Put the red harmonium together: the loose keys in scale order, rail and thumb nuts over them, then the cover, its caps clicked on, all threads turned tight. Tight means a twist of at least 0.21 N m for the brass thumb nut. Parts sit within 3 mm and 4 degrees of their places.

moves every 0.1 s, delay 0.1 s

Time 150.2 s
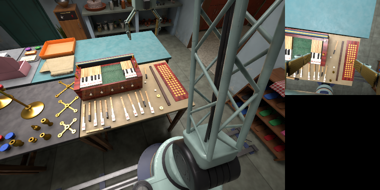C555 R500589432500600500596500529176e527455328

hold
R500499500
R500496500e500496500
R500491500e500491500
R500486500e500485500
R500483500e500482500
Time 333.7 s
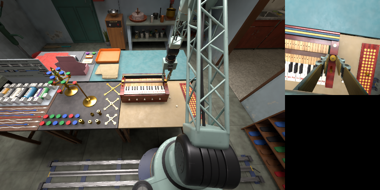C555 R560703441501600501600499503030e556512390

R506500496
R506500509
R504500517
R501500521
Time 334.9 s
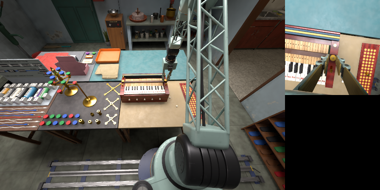C555 R560703442501600501600499503030e556512391

R506500495
R505500508
R503500515
R500501513
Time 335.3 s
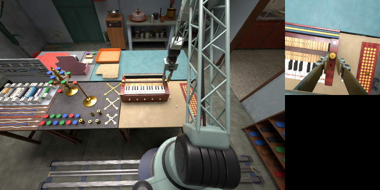C555 R561703442500600501600500503030e557512390

R498502507
hold
R499501500
R499500500500500500500
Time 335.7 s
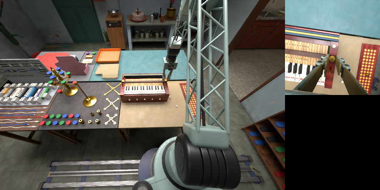C555 R561703444500600500600500503029e556513391

hold
R500500500
R500500499500501500489
R500500500500503500500
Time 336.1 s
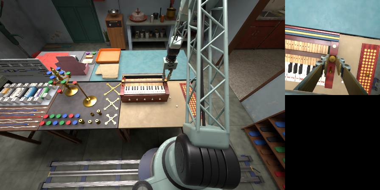C555 R560703444500600500600500503030e556513391

R500500500500508500500
R500500500500521500500
R500500500500500500500
hold
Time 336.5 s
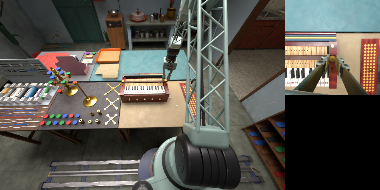C555 R560703444500600500600500491025e556513391

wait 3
R500500500500500500504
R500500500500503500500
R500500500500507500500
R500500500500519500500
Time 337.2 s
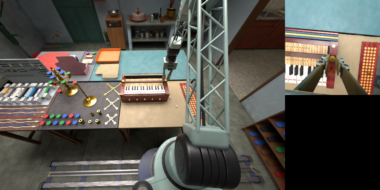C555 R560703444500600500600500497025e556513391

R500500500500528500500
R500500500500522500500
hold
R500500500500502500490
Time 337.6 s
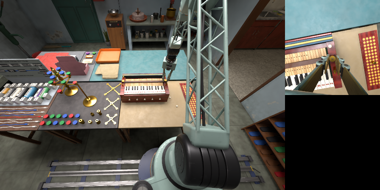C555 R560703444500600500595500468027e556513391

hold
hold
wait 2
R500500500500504500500
R500500500500508500500
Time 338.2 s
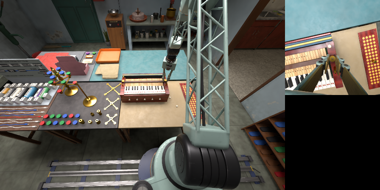C555 R560703444500600500595500468026e556513391

R500500500500520500500
R500500500500528500500
R500500500500522500500
hold
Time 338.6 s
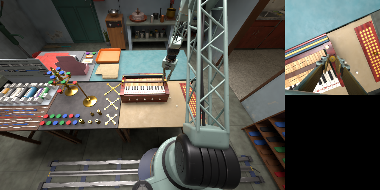C555 R560703444500600500584500446027e556513391

hold
hold
R500500500500500500510
R500500500500500500507
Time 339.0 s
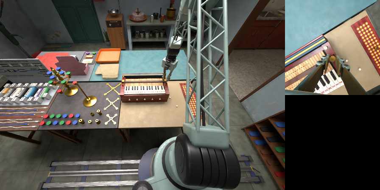C555 R560703444500600500580500440027e556513391

hold
hold
R500497500
R500493500
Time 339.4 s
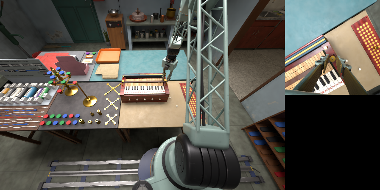C555 R560703444500600500580500440034e556513391

R501487499500499500500
R502481499500498500500
R508480497500494500508
R515484493500487500500
